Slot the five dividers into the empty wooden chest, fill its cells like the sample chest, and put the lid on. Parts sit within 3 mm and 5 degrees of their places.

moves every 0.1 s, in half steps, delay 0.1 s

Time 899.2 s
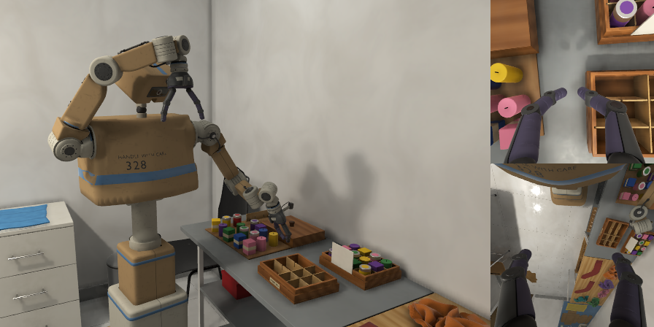C511 R447529595508599489579500561126t500426646i500574647e387491584 L544663660534592521548502412016t500517646i500484647e490613698

L477498611502498499500e423502551
L477498614e409510533
L478498613502498499500
L478498615
L479498617502498499500
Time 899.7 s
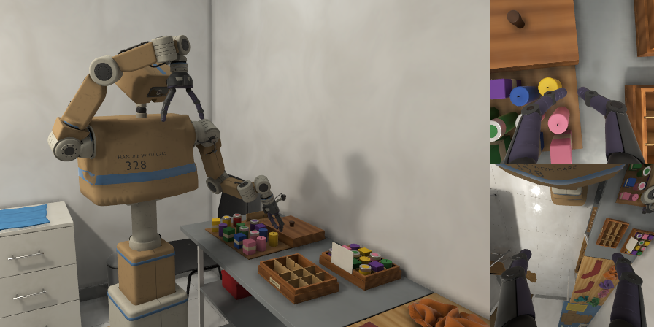C511 R447529595508599489579500561126t500426646i500574647e387491584 L539663689534592521550501413016t500517646i500484647e469615709

L478498615
L477500618502496499500
L475502617
L475504615
L474504613
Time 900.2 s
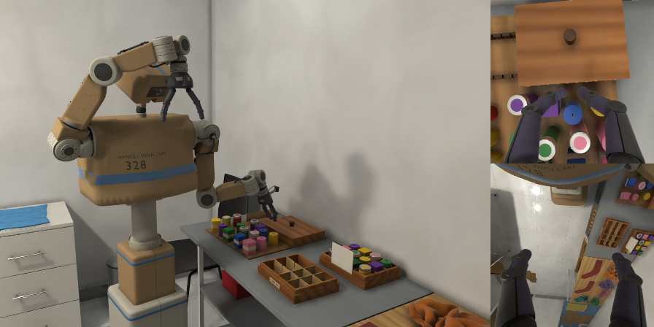C511 R447529595508599489579500561126t500426646i500574647e387492584 L533662720535591521551500414016t500517646i500484647e457625684

L475504610503498501500
L475504610
L476502612500498500500
L479500610
L479500610500498500500
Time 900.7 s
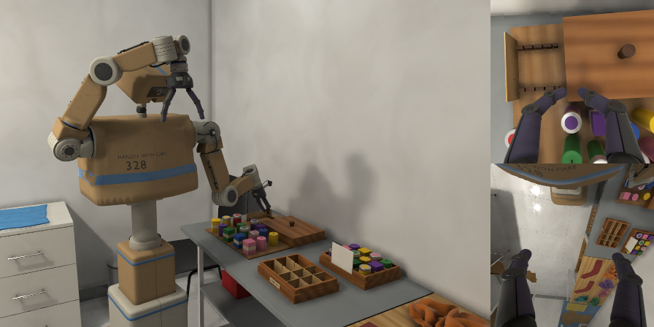C511 R447529595509599489579500561126t500426646i500574647e387491584 L527663750534591522552501415016t500517646i500484647e478623678

L479500610500498500500
L479498610
L481502609500498500500
L481512609
L486524588
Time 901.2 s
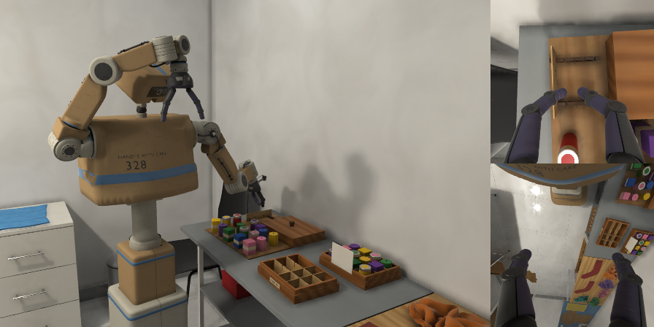C511 R447529595509599489579500561126t500426646i500574647e387491584 L521664779534591522554500416016t500517646i500484647e490614699

L494538549
L501540516500500500500
L503530498
L502516496
L499508496
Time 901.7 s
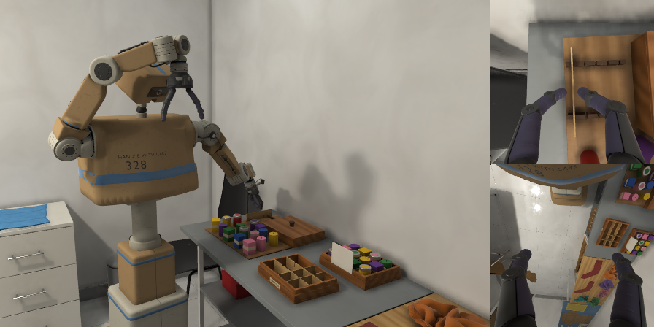C511 R447529595509599489579500561126t500426646i500574647e387491584 L520672789534591522554500416016t500517646i500484647e490606711

hold
hold
L499498498
hold
hold
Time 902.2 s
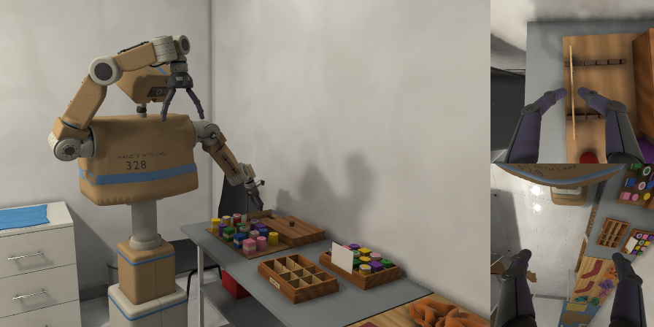C511 R447529596509599489579500561126t500426646i500574647e387491584 L520673789534591522554500416016t500517646i500484647e490606711

L499510498
L500522500
L498526501
L497520499
L496510498
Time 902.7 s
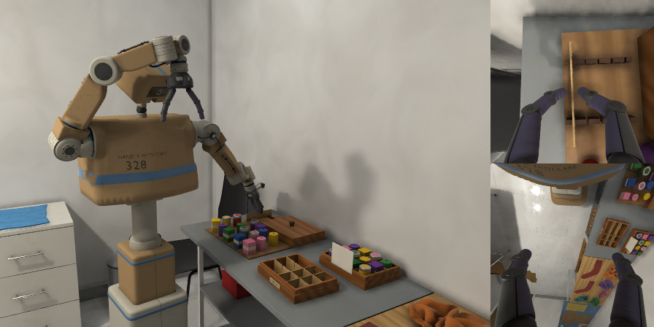C511 R447529596509599489579500561126t500426646i500574647e387491584 L520678789534591522554500416016t500517646i500484647e490606712

hold
L499498498
hold
L497496499
Lt500494500i500506500
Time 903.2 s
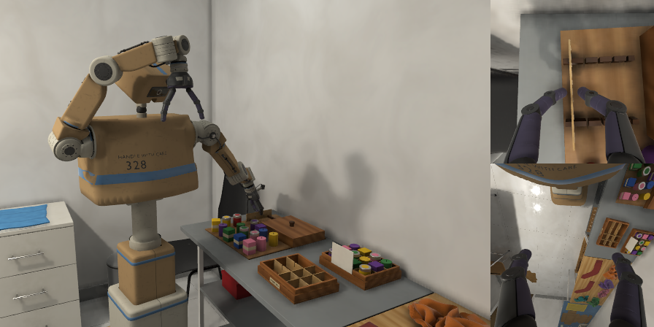C511 R447529595509599489579500561126t500426646i500574647e387491584 L520679789534591522554500416016t500517646i500484647e490605712

hold
Lt500494500
Lt500494500i500506500
Lt500494500i500506500
Lt500495500i500506500
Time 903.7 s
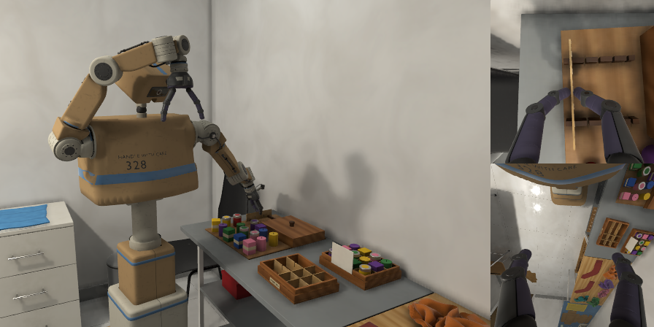C511 R447529596509599489579500561126t500426646i500574647e387491584 L520679789534591522554500416002t500509646i500490647e490605712

Lt500494497i500509496
Lt500483490i500526484
Lt500473482i500539471
Lt500471480i500541468
L499492498i500541468
L499470498
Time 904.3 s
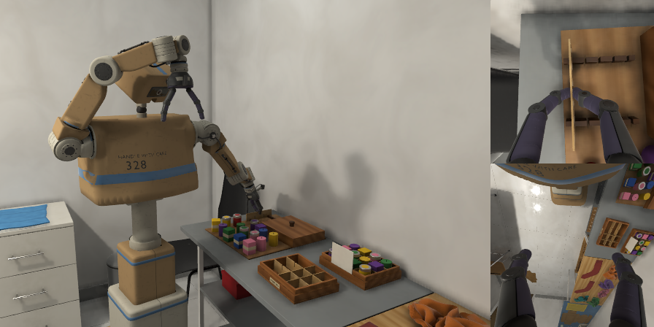C511 R447529596508599489579500561126t500426646i500574647e387491584 L520679789534591522554500416000t500506645i500493646e490605712

L497444499
L497414499
L498398494
L502414470
L506444441
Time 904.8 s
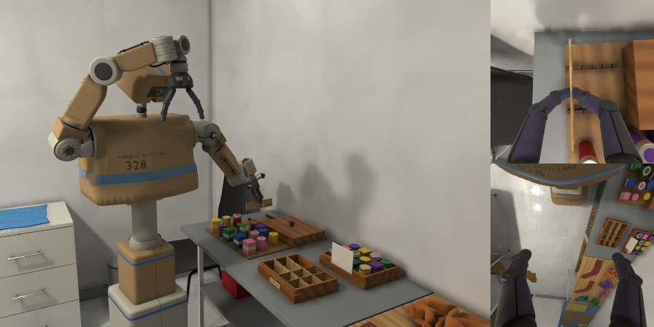C511 R447529595508599489579500561126t500426646i500574647e387491584 L520661788534591523554501416000t500505645i500493646e491607710

L511468411
L514484395499502498500
L516494386
L516498386497504499500
L515500385
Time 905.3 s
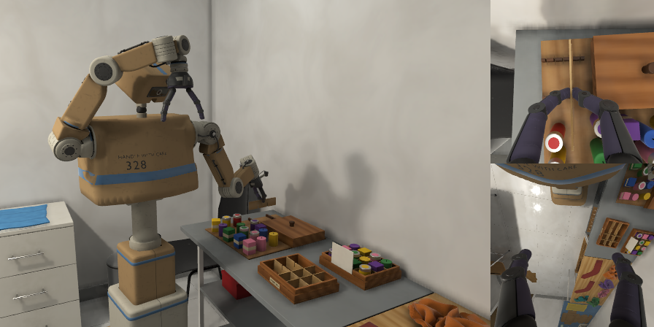C511 R447529595508599489579500561126t500426646i500574647e387491584 L524655764534591523553501416000t500505645i500493646e484618694

L514500387e439528444
L514500387499502498500
L514498387
L514498387500504500500
L514498390
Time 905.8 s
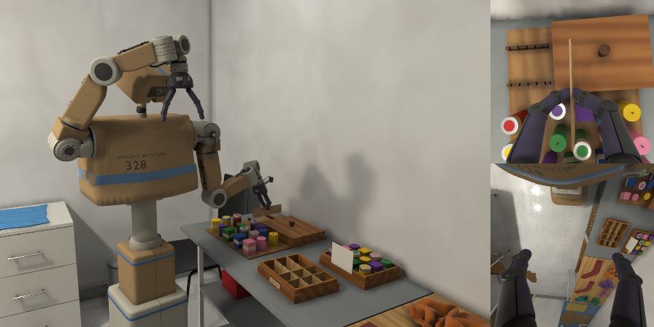C511 R447529595508599489579500561126t500426646i500574647e387491584 L529655734535591522552501415000t500505645i500493646e466625681

L514498387497502499500
L514498387
L515498385497502499500
L515496385497504499500
L514496383
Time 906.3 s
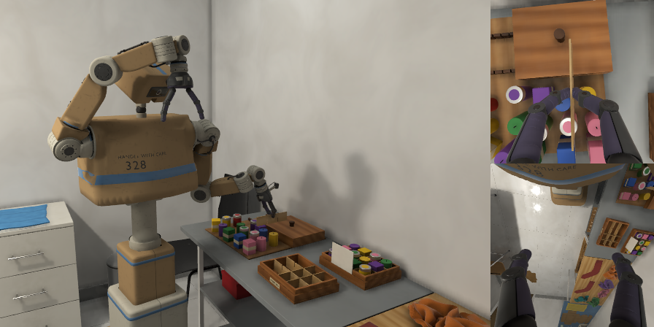C511 R447529595508599489579500561126t500426646i500574647e387491584 L533655705535591522551501414000t500505645i500493646e450622695

L513498386
L514498383497502499500
L515498385497504499500
L515496385
L514496387
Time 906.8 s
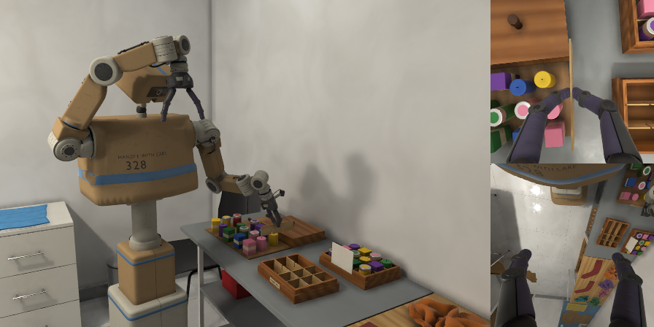C511 R447529595509599489579500561126t500426646i500574647e387491584 L538656675536591521549501413000t500505645i500493646e468615710

L514496387498502501500
L515496389
L516496386
L515498385497502499500
L515504385497504499500
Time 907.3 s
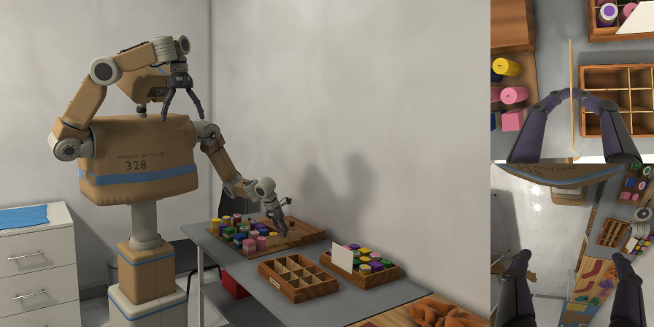C511 R447529595509599489579500561126t500426646i500574647e387491584 L542656646536591520548501412000t500505645i500493646e488616694

L514510395
L508522425
L503532457
L500530486t500473482i500542467
L498522497
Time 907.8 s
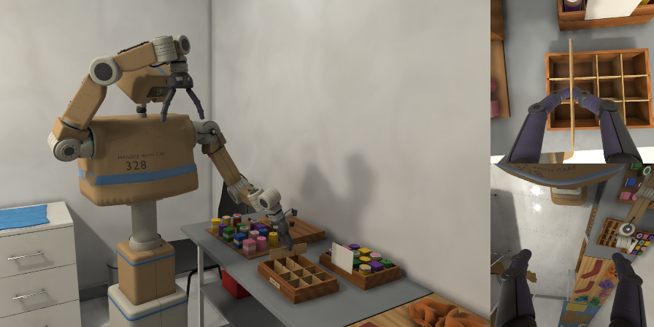C511 R447529595509599489579500561126t500426646i500574647e387491584 L545662626536591519547501411000t500505645i500493646e495616676

L498512501e503498498
L498506501
L498502501
hold
L496498501
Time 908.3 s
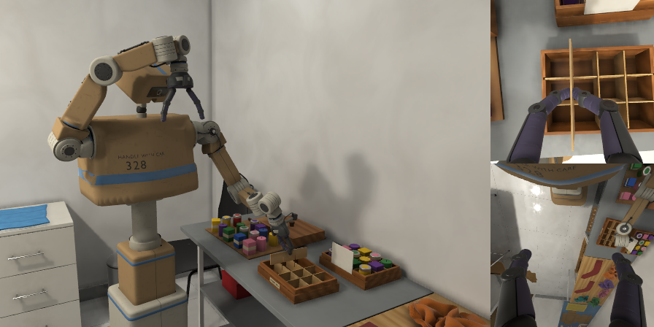C511 R447529595508599489579500561126t500426646i500574647e387491584 L545665626536591519546500411000t500505645i500493646e495616675

hold
hold
L500500500504498509500
L502504499505498516500
L502508499503498512500
L498512501
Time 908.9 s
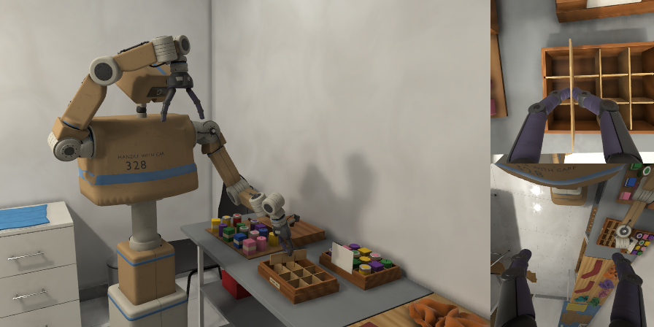C511 R447529595509599489579500561126t500426646i500574647e387491584 L545666626529593521547505412000t500505645i500493646e494617672

L499510503
L501506504502500499500
L498508501504500495500
L493514497505500489500
L493510497503500491500
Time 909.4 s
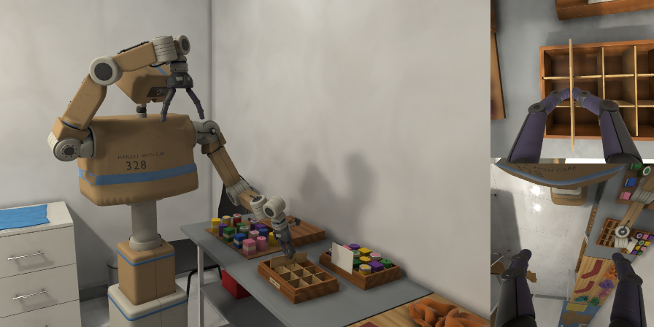C511 R447529595509599489579500561126t500426646i500574647e387491584 L546670626530592523547506412000t500505645i500493646e494617670

hold
hold
hold
hold
L497512499
L496528501e495502482
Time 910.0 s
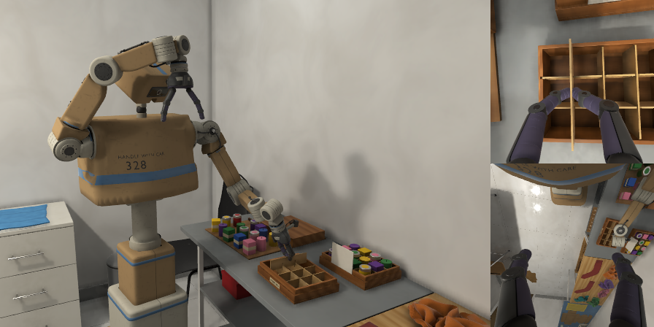C511 R447529595508599489579500561126t500426646i500574647e387491584 L545671626533591524548506412000t500505645i500493646e494616671

L496530501e491504479
L497526499e490504485
L498518501
L497512502
hold
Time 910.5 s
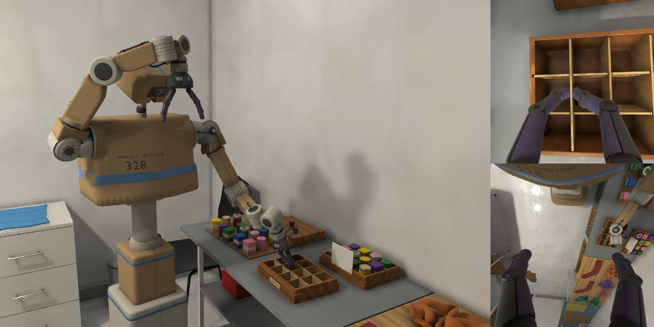C511 R447529595509599489579500561126t500426646i500574647e387491584 L545679626533591524548506412000t500505645i500493646e492618668

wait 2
L497496499t500479488i500534477
L497494499t500493497i500513494
L498488501t500501500i500499500
L498482501t500503500i500497500
L496480501t500504500i500495500
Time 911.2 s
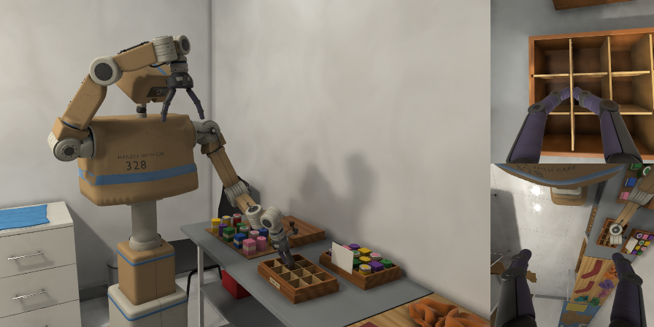C511 R447529595508599489579500561126t500426646i500574647e387491584 L545678626533591524548506412000t500507646i500492647e492618668

L496476501t500517499i500484499
L498458501t500527500i500474499
L498442504t500522500i500478500
L490440525498500501500i500487500
L482446553498500504500
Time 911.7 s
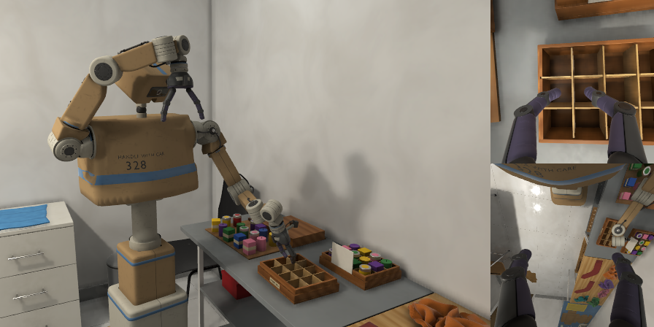C511 R447529595508599489579500561126t500426646i500574647e387491584 L545670626533591524547506412044t500531646i500470646e496616671

L472464581496500505500
L467482599494500506500
L465492607494500506500
L465496607496500505500
L464498605496500505500
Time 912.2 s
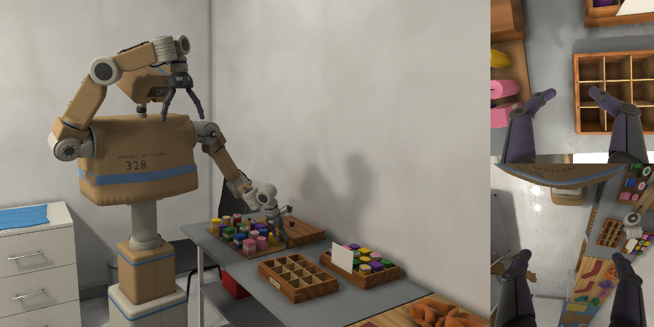C511 R447529596508599489579500561126t500426646i500574647e387491584 L539662646530594519547503412052t500534646i500466646e492615692

L465498607496500505500
L465498607495500503500
L467498606495500503500
L472498585498500504500
L479498562
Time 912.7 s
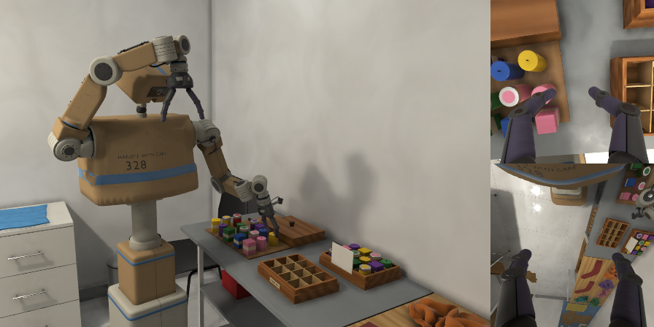C511 R447529595508599489579500561126t500426646i500574647e387491584 L530662673526596513546499411052t500534646i500466646e471615709

L487500535
L494500513
hold
hold
L496496501500500500500
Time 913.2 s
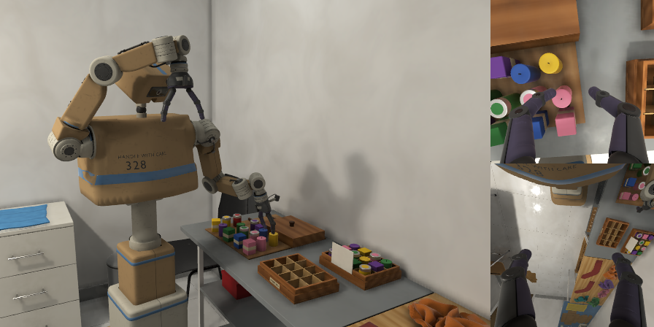C511 R447529595508599489579500561126t500426646i500574647e387491584 L528662682525596513546500411052t500534646i500466646e464615710

R496488501e503492501 L497486499e491496489
R496472501e503474501 L497470499e485484484
R496454501e503460501 L497454499e485468484
R496446501e499454503 L497446499e489462491
R496446501e501456502 L497444499e493462493
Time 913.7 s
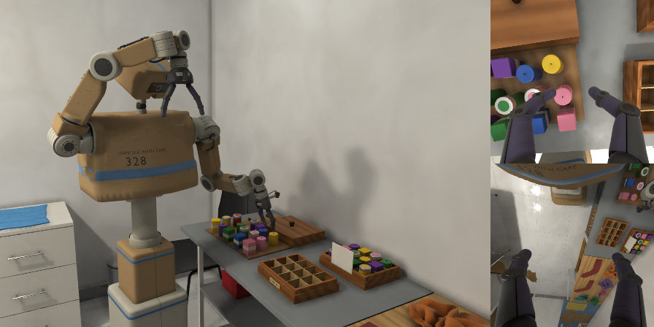C511 R447524595509599489579500561126t500426646i500574647e387487584 L528657682524596513546500411052t500534646i500466646e462611709

R496452501e501458502 L497450499e492462491
R496464501e501458504 L498464501e486466483
Re501472504 L497482499e486482483
hold
hold
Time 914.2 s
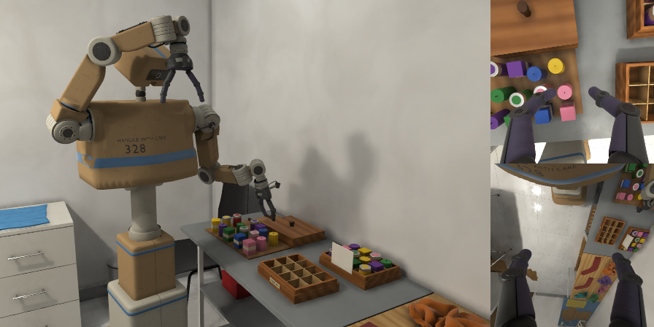C511 R447514595509599489579500561126t500426646i500574647e386476584 L528647682524596513546500411052t500534646i500466646e459603706

hold
hold
hold
B505497505
B512492514
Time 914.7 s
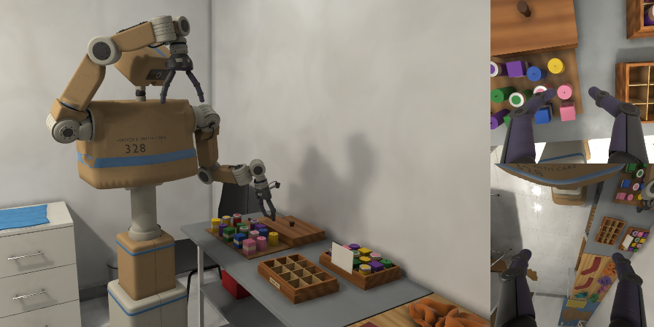C511 R447514595508599489579500561126t500426646i500574647e386476584 L528647682525596513546500411052t500534646i500466646e459603706

B522486525
B530480534
B538476542
B544472549
B548470554
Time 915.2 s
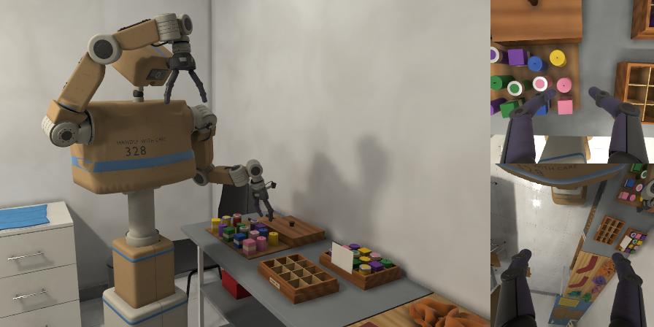C511 R453514584510599490572500570126t500426646i500574647e392476569 L523647679523596515556500417052t500534646i500466646e453603697

B548470554
B549470555
B547471553
B544473549
B538476542
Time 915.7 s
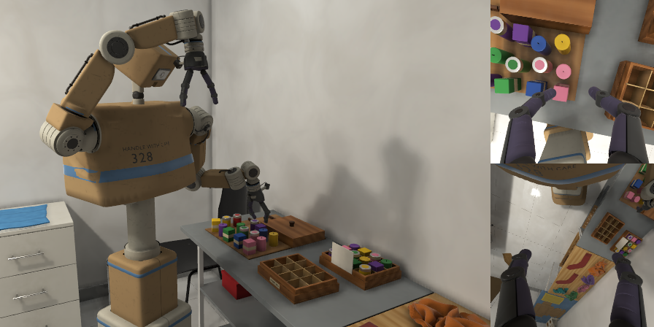C511 R466514566511599492557500582126t500426646i500574647e410476540 L517647673520596520571500429052t500534646i500466646e444603677

B531480535
B521486524
B513492514
hold
hold
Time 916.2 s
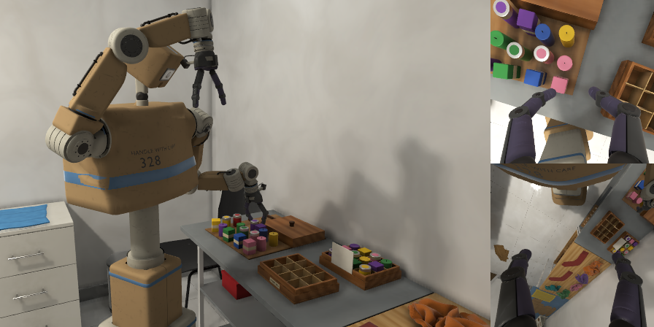C511 R474514558512599493549500587126t500426646i500574647e421476525 L514647670518596522577500436052t500534646i500466646e441603664

hold
hold
L499496496
hold
hold
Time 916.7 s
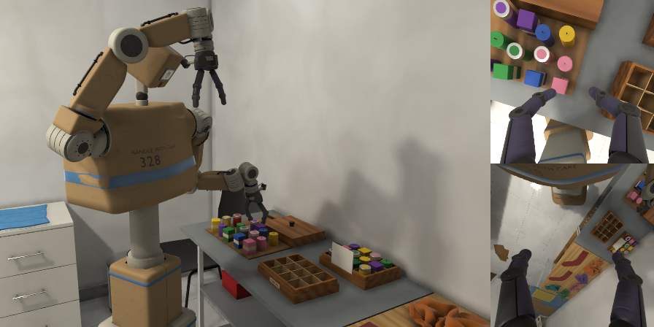C511 R474514559512599493549500587126t500426646i500574647e422476525 L514647670518596521577500436052t500534646i500466646e441603665

hold
L491500508500492500500
R496498498 L484502515500484500500
L475506528500474500500
L468510535500466500500
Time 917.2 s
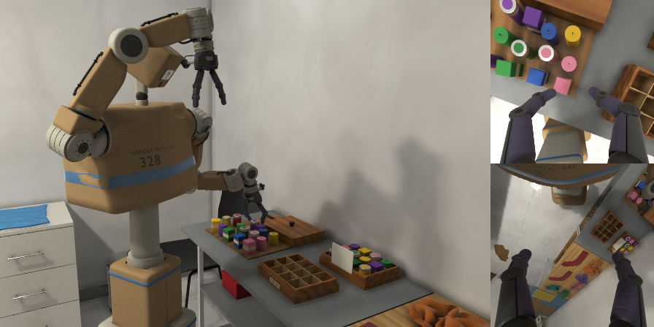C511 R474514559512599493549500587126t500426646i500574647e422476525 L512648672516596523582500442052t500534646i500466646e440602665

L466512539500462500500
L464510540502460499500
L466510539502462499500
L465512542500462500500
L467512541500462500500
